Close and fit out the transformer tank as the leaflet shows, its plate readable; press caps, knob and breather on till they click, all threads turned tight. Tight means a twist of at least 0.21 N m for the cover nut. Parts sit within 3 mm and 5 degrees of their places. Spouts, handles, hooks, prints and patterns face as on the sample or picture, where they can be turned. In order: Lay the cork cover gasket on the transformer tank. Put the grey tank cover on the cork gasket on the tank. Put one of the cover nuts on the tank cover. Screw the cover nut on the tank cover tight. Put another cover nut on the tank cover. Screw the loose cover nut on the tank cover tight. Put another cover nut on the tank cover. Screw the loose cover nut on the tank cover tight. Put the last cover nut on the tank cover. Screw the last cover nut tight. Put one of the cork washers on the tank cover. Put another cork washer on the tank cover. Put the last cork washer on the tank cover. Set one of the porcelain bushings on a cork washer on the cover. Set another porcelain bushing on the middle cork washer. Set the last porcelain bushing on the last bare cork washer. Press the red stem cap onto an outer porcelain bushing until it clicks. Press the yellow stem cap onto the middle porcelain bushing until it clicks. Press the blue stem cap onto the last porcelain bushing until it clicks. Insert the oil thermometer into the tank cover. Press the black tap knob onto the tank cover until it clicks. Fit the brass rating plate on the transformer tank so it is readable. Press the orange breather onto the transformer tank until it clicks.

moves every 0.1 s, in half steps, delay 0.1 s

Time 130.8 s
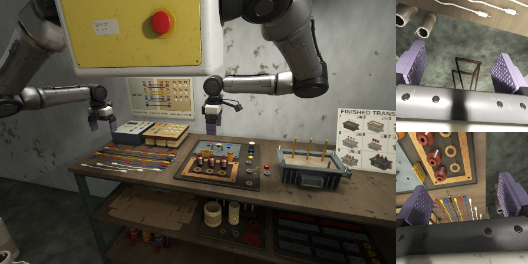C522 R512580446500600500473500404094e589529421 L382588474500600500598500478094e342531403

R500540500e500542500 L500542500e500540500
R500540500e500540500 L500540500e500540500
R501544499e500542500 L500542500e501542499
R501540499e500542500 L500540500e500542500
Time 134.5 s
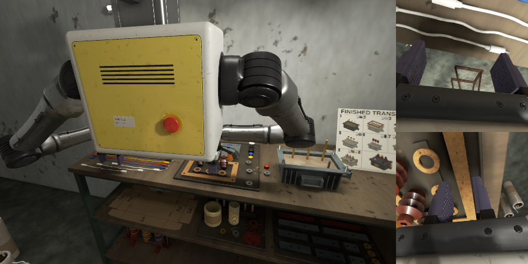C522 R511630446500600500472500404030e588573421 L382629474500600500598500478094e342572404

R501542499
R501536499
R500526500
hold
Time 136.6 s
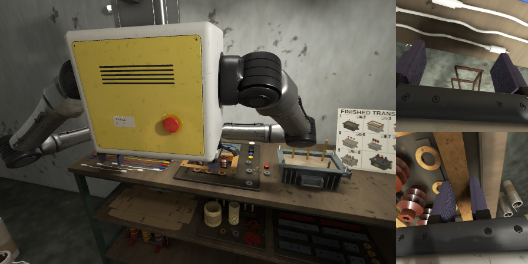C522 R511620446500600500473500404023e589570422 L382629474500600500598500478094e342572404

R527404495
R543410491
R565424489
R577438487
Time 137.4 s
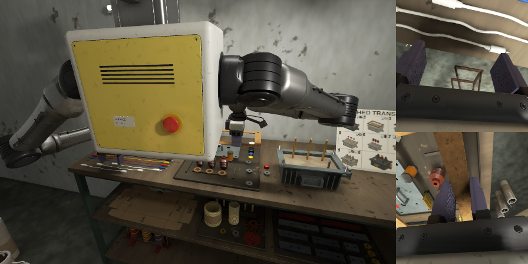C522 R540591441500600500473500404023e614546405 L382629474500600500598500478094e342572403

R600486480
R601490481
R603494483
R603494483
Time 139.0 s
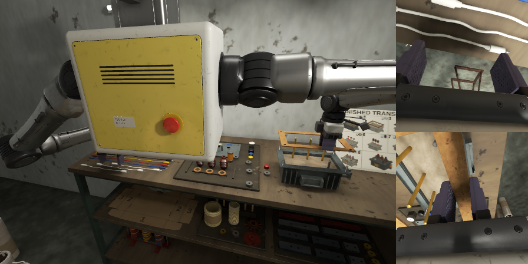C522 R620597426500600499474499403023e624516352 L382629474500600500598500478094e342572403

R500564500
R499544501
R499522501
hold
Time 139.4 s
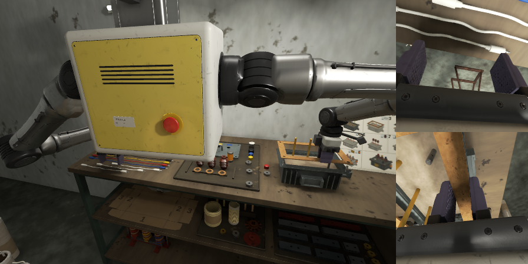C522 R620607426500600500475500403023e624520356 L382629474500600500598500478094e342572404

hold
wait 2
R500504500
R500508500503502500500
R499510501
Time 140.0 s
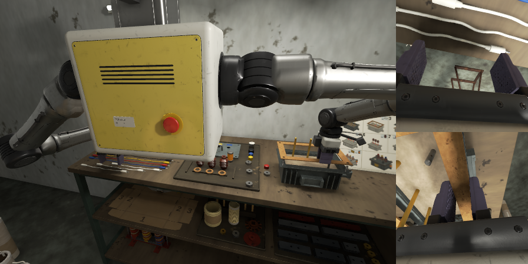C522 R620608426500600500474500403023e624520356 L382629474500600500598500478094e342572404

R499510501
R500512500
R500512500
R500512500
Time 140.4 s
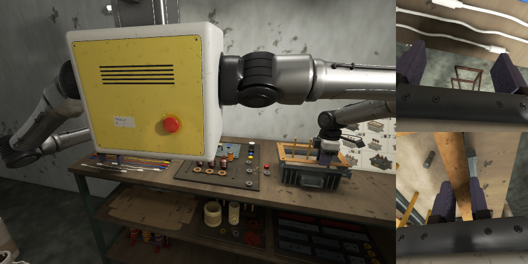C522 R620610426500600501474501403023e624521357 L382629474500600500598500478094e342572404

R500512500
R500512500
R499510501
R499510501
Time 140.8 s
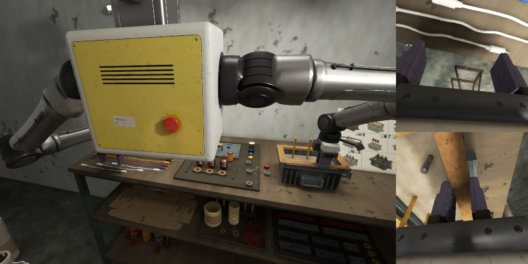C522 R620613426500600501474501404023e624522358 L382629474500600500598500478094e342572404

R499510501
R500512500
R500512500
R500510500
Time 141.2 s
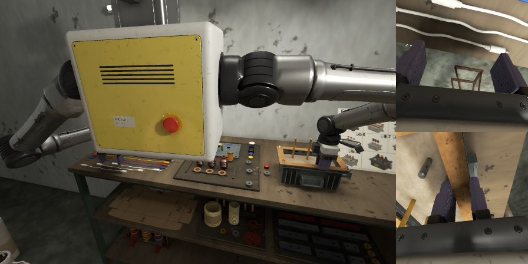C522 R620615426500600501474501404023e624523359 L382629474500600500598500478094e342572404

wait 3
R500500500500500500510
R500500500500500500508
hold
hold
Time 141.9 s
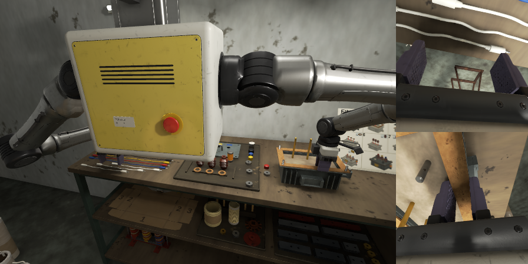C522 R620616426500600501474501403024e624523359 L382629474500600500598500478094e342572404

hold
hold
R500492500
R500478500
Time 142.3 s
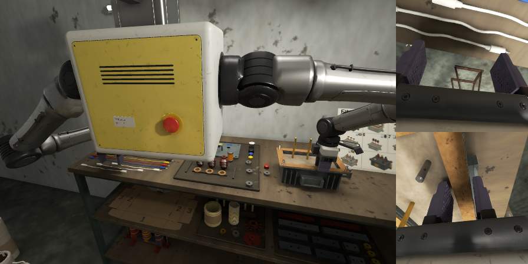C522 R620616426500600501474501403031e624523359 L382629474500600500598500478094e342572404

R497456503
R492428506
R482412516500502500540
R464414530500508500540
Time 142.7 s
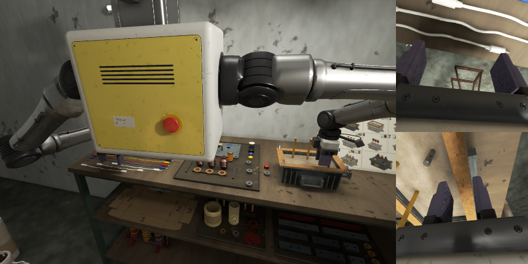C522 R619604428500600501474501404031e624518355 L382629474500600500598500478094e342572404

R447426546499518501540
R432446560499526501540
R422468567500534500540
R417486570500536500540e503540579
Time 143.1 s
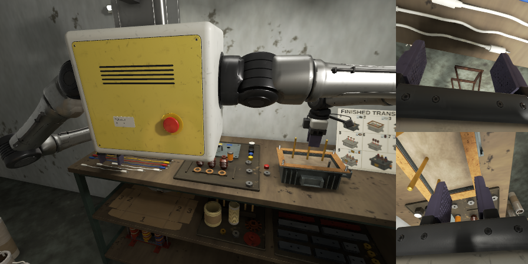C522 R604589440500600500456501410049e625523363 L382629474500600500598500478094e342572403

R417500570500536500533e498538591
R417510570500536500500
R417518570499536501500
R417520570499536501500
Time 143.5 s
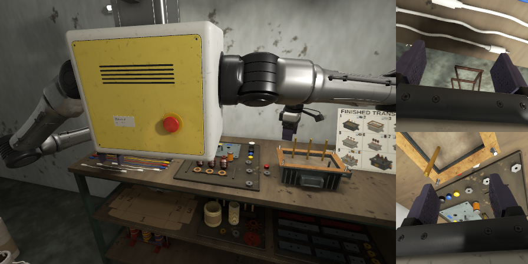C522 R586590455500600500434500425082e623532383 L382629474500600500598500478094e342572404

R418522571500536500500
R418522569500536500500
R418522569501536501500e459538592
R418524569501536501500e453534590
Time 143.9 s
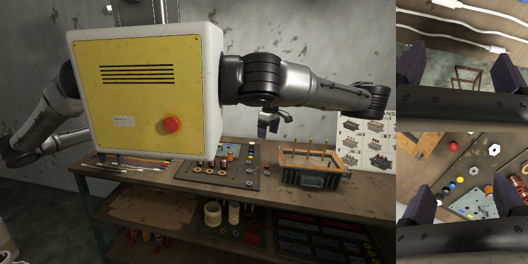C522 R570595468500600499418500443082e616542404 L382629474500600500598500478094e342572404

R420524570500536500500
R418524569500536500500
R418522569501536499500
R419522567500536500500
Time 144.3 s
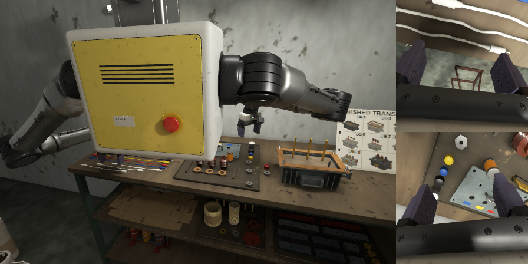C522 R552600483500600499405500467082e602550423 L382629474500600500598500478094e342572404

R421524569500536500500
R419526567500536500500
R419530567501536501500
R424538566501536501500e415520557
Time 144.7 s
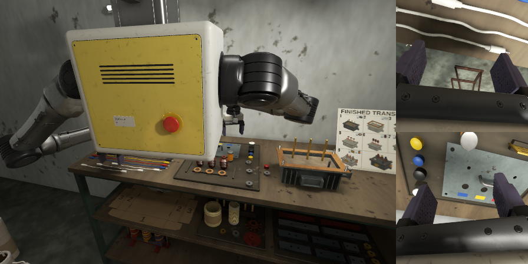C522 R533606500500600499400500498082e585556437 L382629474500600500598500478094e342572404

R432552560501534499500
R445568548501534499500
R463572531501530501500
R484560515501520501500
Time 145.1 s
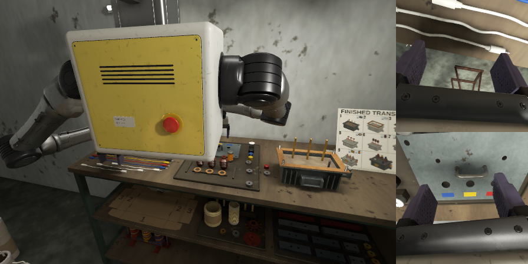C522 R520619510500600499403500523082e567562445 L382629474500600500598500478094e342572404

R497540506501512499500
R501520501
hold
R501500499
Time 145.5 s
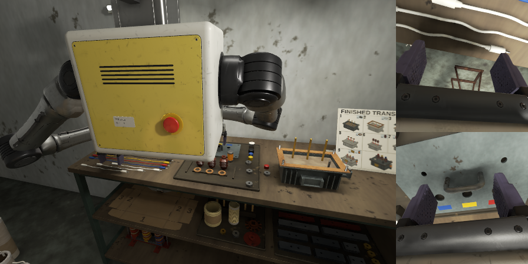C522 R519625511500600499404500528082e565564445 L382629474500600500598500478094e342572404

hold
R500504500
R499518501501500501500
R499534501
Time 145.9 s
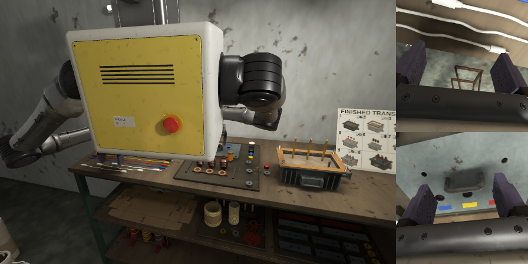C522 R520625511500600500404500528082e564565444 L382629474500600500598500478094e342572404

R500544500
R500544500
R500536500
R500522500
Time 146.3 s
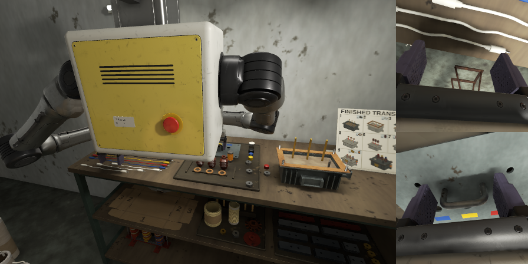C522 R520635511500600500404500528082e561568444 L382629474500600500598500478094e342572404

R501508501
R501502501
hold
R500500500500500500460
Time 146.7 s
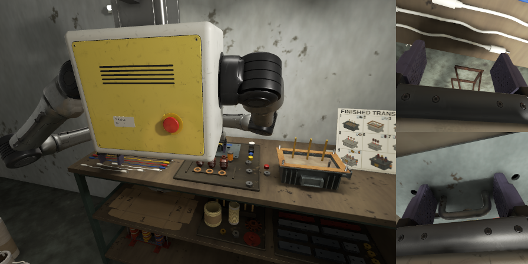C522 R520637511500600500404500528082e560569443 L382629474500600500598500478094e342572404

R500500500500500500460
R500500500500500500460
hold
R500500500500500500460
R500500500500500500490
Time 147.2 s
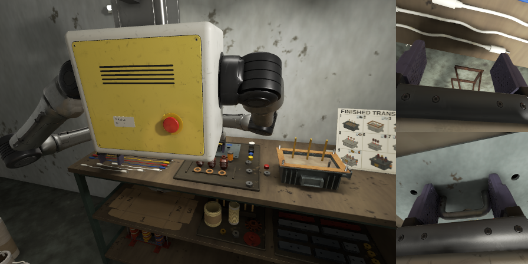C522 R520637511500600500404500528069e560569443 L382629474500600500598500478094e342572404

R500500500500500500490
R500500500500500500490
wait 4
R500484500
R500464500e517482505
R500430503e529468510
R502394507
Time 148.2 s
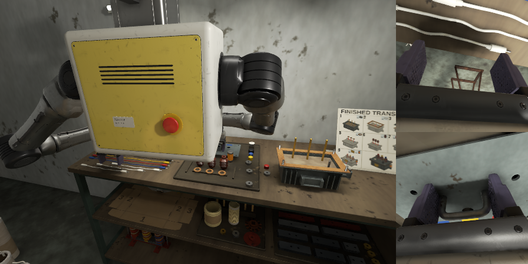C522 R519628510499600498404500528069e563566444 L382629473500600500598500478094e342572403

R510380504
R518382495
R535396480
R547404470
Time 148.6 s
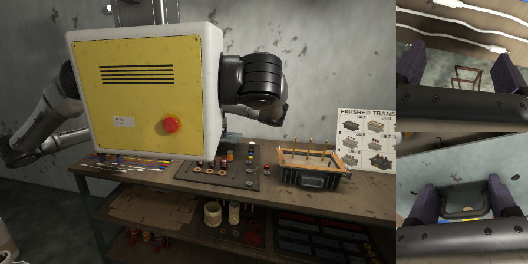C522 R525607507499600499404500528069e573558444 L381629474500600500598500478094e342572403

R561416461e576468467
R570428453e580470457
R578444447504498498500e583474445
R581452444e581476438
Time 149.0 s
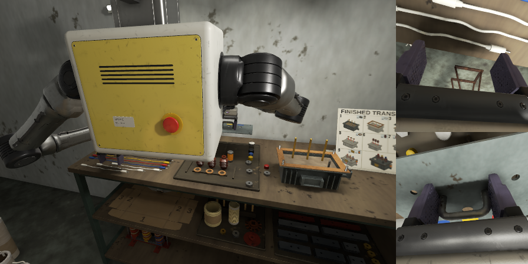C522 R537596497499600499404500527069e590553435 L382629474500600500598500478094e342572403

R582462443e576478432
R585468443e573476426
R587474441504500498500e570472421
R587476441e564474415
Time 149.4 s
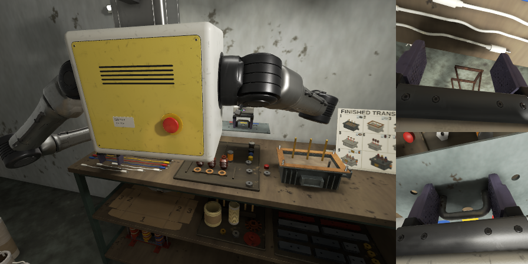C522 R557591482499600500404499527069e605549419 L382629474500600500598500478094e342572403

R588476440e559472413
R585478440e554468411
R585478440504500498500e548464409
R585478440e543460409
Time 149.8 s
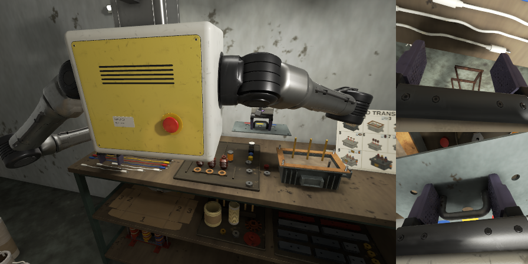C522 R573588470499600501404499526069e617543400 L382629474500600500598500478094e342572403

R585478440e537456406
R585480440e530454408
R587478441504502498500e523450410
R587480438e517448410
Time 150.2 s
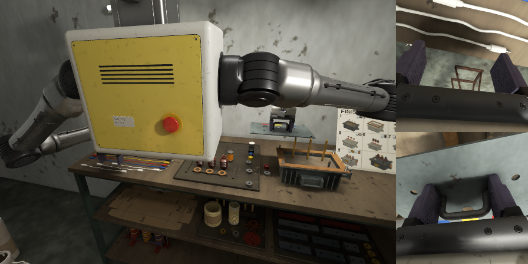C522 R594585455499600502404499526069e623533381 L381629474500600500598500478094e342572403

R587478438e512444413
R585482440504500496500
R580492446
R570504450
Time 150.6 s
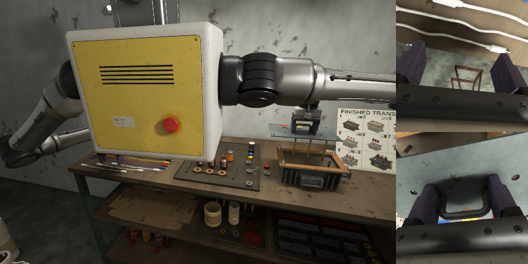C522 R611585442500600503403499526069e625523363 L382629474500600500598500478094e342572403

R545516468
R521520486
R504510498504500498500
hold
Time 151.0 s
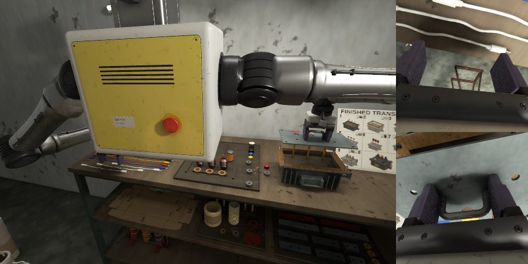C522 R615590439501600503403500526069e625520359 L381629474500600500598500478094e342572403

R503490503
hold
hold
hold
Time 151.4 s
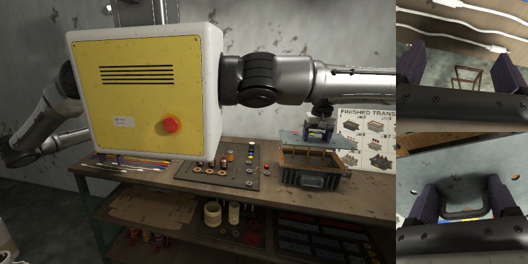C522 R615590439501600503404500526069e625520359 L381629474500600500598500478094e342572404

R504488504
hold
hold
hold
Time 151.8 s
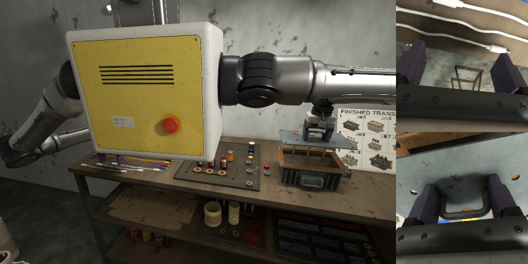C522 R615589439501600503404500526069e625521360 L381629474500600500598500478094e342572404

R503500503508500500500
R504510501511500500500
R504524498
R504536501504500498500
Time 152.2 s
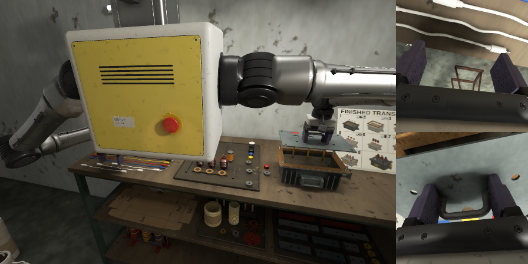C522 R615594439500600507404499526069e625521359 L381629474500600500598500478094e342572404

R503542503
R500540503
R501534501
R503526500
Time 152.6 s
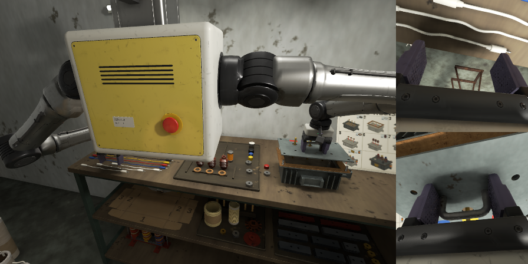C522 R615606439501600507404499526069e625525362 L381629474500600500598500478094e342572404

R503510500
hold
hold
hold
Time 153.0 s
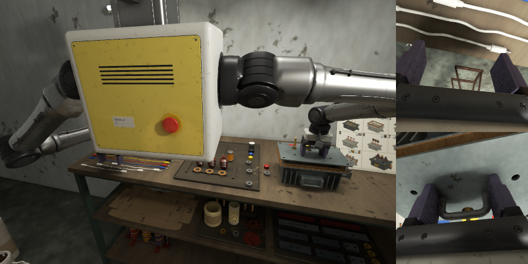C522 R615607439501600507404499526069e625526362 L381629474500600500598500478094e342572404

R503490503
R503492503
R504496504503500497500
R503498503
R501500501
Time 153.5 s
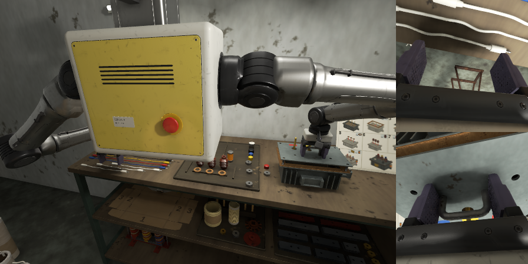C522 R616608439502600507404500526069e625526363 L381629474500600500598500478094e342572404

R501500501
R503500503
R503500503
R503500503
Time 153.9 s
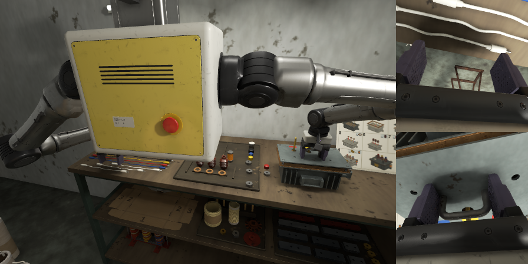C522 R616610439502600507404500526069e624527364 L381629474500600500598500478094e342572404

R503502503
R503500503
R503500503
R503500503
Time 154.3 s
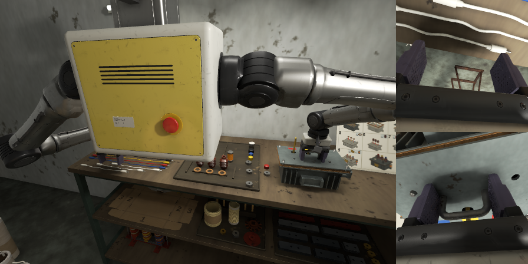C522 R615613439501600507404500526069e624528364 L381629474500600500598500478094e342572404

R503500503
R503500503
R503498503
hold
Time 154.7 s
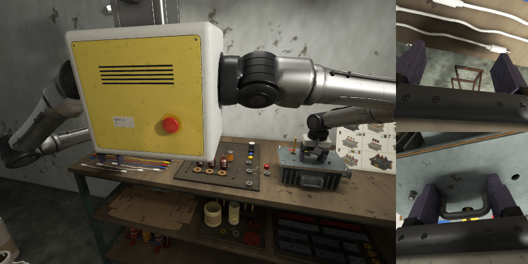C522 R615614439502600508404499526069e624529364 L381629474500600500598500478094e342572404

R503490503
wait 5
R503498503500500500511
hold
hold
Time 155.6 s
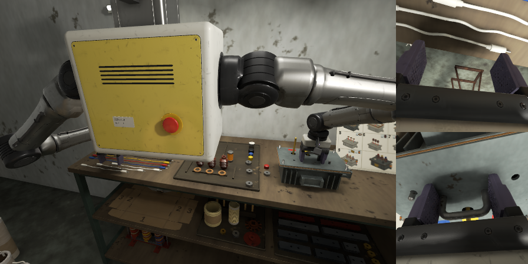C522 R616614439501600507404499526069e624529365 L381629474500600500598500478094e342572404

hold
hold
hold
R497498497
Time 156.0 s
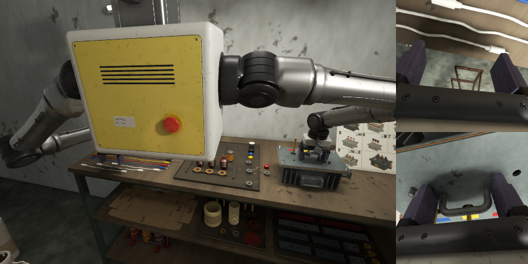C522 R616613440502600508404499526080e624529365 L382629474500600500598500478094e342572404

R499482499
R500460500
R497434500
R486420503499492499500
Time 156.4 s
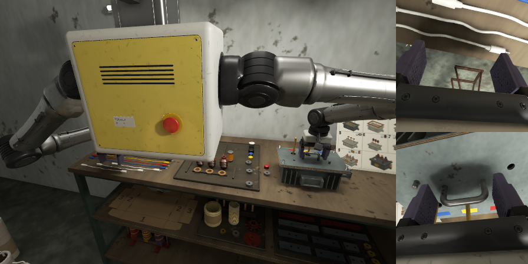C522 R615603440502600508403500526080e625525362 L382629474500600500598500478094e342572404

R468420508497476497500
R447430516497454497500
R432452521497428497500
R422474523496412496500
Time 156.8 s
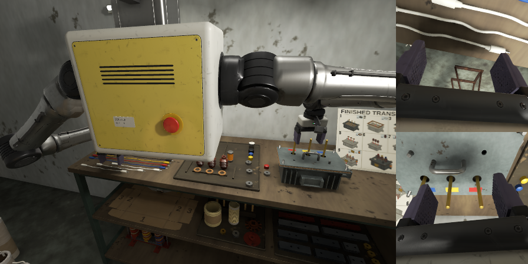C522 R603590443501600506401502484080e625524363 L382629474500600500598500478094e342572404

R418492525497406494500
R416504526497404494460
R416512523496404496500
R416518523496404496500e491538563
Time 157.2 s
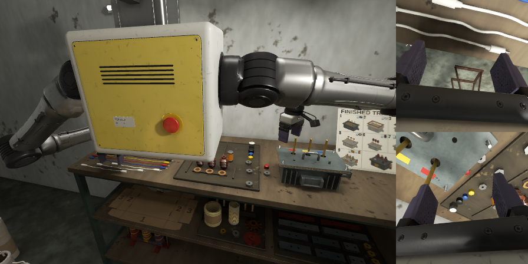C522 R587590448502600505430504429080e624532374 L382629474500600500598500478094e342572404

R419524523496404496500
R422530523497404497500
R425540523496406499500
R430548520497404497500
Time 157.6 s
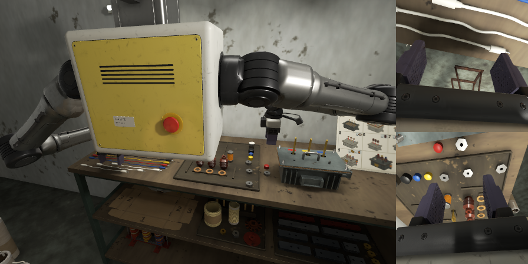C522 R570597453501600503495503400047e620541388 L382629474500600500598500478094e342572404

R438556517499404499500
R447566514497404500500
R459574512497404500500e475530542
R468578508499406499500
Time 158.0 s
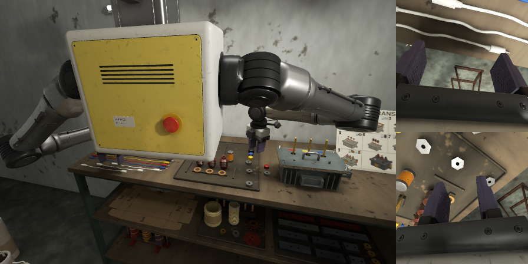C522 R557613456501600501569500428040e615550399 L382629474500600500598500478094e342572404

R480578507499410499500
R487570502497422500500
R494552500499446501500
R499530501500470500500
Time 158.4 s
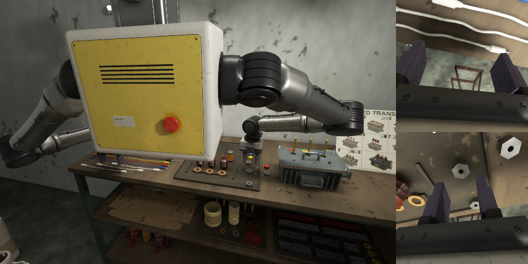C522 R555626457500600500594500467040e611555403 L382629474500600500598500478094e342572404

R500512500500486500500
hold
hold
hold
hold
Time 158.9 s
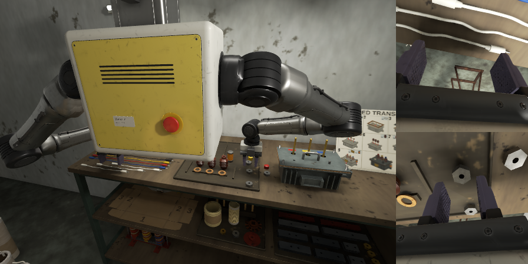C522 R555628457500600500596500473040e611555403 L382629474500600500598500478094e342572403

R500502500
R500502497
hold
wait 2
R499512501500502500500
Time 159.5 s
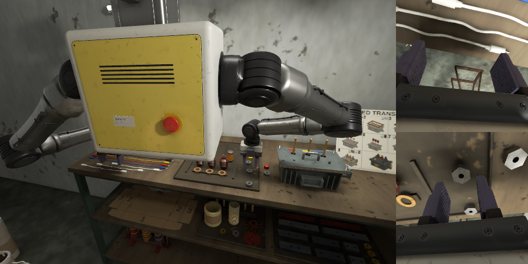C522 R555628457500600500596500473040e611555403 L382629474500600500598500478094e342572403

R499528501
R499540501
R500542500
R500536500
